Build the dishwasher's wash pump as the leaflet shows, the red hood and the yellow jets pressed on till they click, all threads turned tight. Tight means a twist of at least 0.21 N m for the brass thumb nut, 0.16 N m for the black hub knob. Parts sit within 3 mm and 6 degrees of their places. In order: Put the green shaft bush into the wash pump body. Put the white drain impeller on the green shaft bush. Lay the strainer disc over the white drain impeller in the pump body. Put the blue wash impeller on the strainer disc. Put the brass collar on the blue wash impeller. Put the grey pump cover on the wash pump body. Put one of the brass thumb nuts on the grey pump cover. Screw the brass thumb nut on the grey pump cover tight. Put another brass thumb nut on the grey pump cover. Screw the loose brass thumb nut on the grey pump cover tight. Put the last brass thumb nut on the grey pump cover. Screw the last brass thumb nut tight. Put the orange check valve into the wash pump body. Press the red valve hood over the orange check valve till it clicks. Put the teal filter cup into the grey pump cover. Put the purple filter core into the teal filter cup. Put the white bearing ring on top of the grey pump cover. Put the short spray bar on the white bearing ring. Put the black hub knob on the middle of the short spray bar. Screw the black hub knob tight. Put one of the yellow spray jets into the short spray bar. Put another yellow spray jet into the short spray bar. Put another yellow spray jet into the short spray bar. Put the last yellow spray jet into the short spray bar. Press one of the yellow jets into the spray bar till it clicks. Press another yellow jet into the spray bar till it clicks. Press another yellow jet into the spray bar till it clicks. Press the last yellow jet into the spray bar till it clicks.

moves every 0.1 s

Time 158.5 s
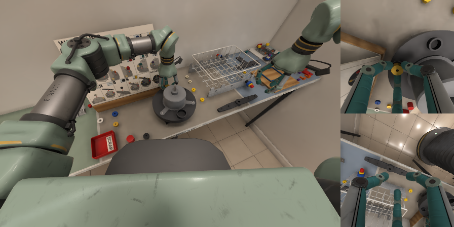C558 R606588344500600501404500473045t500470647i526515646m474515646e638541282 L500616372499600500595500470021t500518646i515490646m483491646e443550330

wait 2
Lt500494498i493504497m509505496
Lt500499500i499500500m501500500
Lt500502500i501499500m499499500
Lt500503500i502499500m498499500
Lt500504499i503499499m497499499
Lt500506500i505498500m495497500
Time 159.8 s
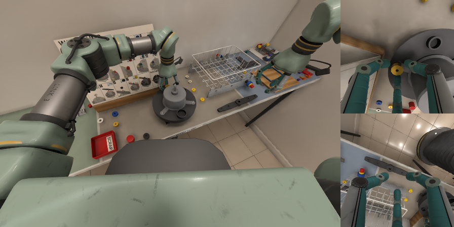C558 R606588344500600501404500473045t500470647i526515646m474515646e639541282 L500616372499600500595501469037t500527646i523487646m477487646e443550330

L504498504500503499500
L504498508500504499500
L500498512
L499498516
L503498518m505501499
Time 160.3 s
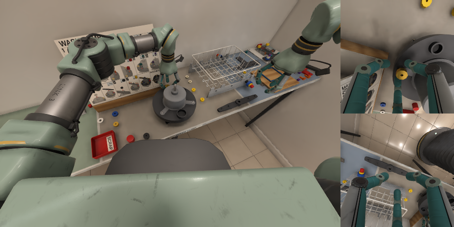C558 R606588344500600501404500473045t500470647i526515646m474515646e639541282 L501616377500600500594500465041t500527646i523487646m471485648e447550330

L510499515m507501499
L518499510m508503498
L521499500m505504498
L520498489
L513498479
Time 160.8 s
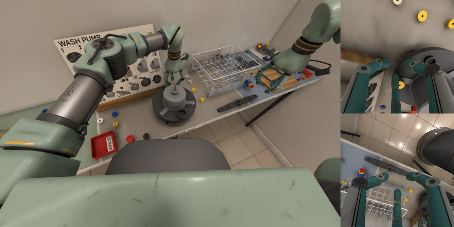C558 R606588344500600501404500473045t500470647i526515646m474515646e638541282 L509616379500600500594500465035t500527646i523487646m484485644e458550329

L503499474m497503501
L492500476m494502502
L483501482500499500500m491501503
L479501491m490499503
L478500500m490496504
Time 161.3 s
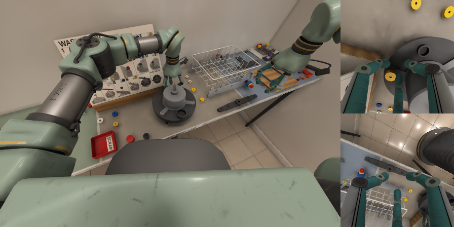C558 R606588344500600501404500473045t500470647i526515646m474515646e638541282 L506616372500600500594500465035t500527646i523487646m479493645e449549330

L481499508m493495503
L485499513m496496502
L493499517m500496500
L501499518m504497499
L510499515m507498499
